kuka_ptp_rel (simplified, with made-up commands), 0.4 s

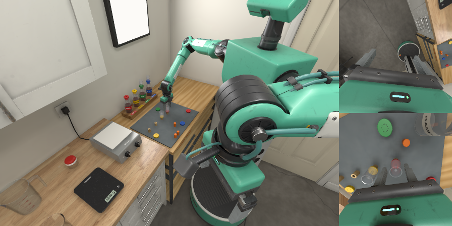R joints 44 80 -87 108 -114 52 -86, 378 -484 79, -1 0 -100, -84 -54 0, 50. L joints -24 127 29 95 123 -87 21, 542 450 589, 0 0 -100, 0 -100 0, 110. Torso joints 887. Base. Camera 689 583 932, -23 -74 -64, -95 30 -1

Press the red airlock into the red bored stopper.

R: PTP_REL {A1 -0.55, A2 -0.66, A3 -0.20, A4 -0.50, A5 -1.34, A6 -0.52, A7 0.47}
L: PTP_REL {A1 -0.07, A2 0.06, A3 0.02, A4 -0.06, A5 0.03, A6 0.02, A7 -0.02}
